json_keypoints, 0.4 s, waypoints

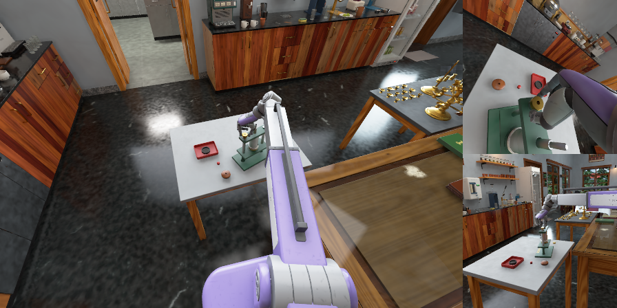R 736 -68 231, 0 0 -100, 31 95 0, 13, tips 15 23 122, 15 67 123, 6 36 87, -9 32 78, -18 32 70. Base. Head -12 49. Camera 33 154 920, 64 -14 -75, -21 -98 0
{"arm": {"points": [736.0, -67.9, 351.4, 731.1, -84.1, 231.5, 741.2, -52.6, 231.3], "thumb": [14.6, 23.3, 121.7], "index": [15.1, 66.7, 122.8], "middle": [6.2, 36.2, 86.9], "ring": [-8.5, 31.7, 78.1], "little": [-18.3, 32.3, 70.2]}, "base": [0.0, 0.0, 0.000], "head": [-0.213, 0.855]}

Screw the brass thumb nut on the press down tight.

{"arm": {"points": [736.9, -68.7, 351.5, 729.1, -75.4, 231.5, 743.9, -61.9, 231.5], "thumb": [17.5, 47.3, 113.7], "index": [19.3, 41.5, 115.7], "middle": [6.2, 34.1, 82.7], "ring": [-8.5, 30.7, 74.2], "little": [-16.7, 31.3, 66.1]}}
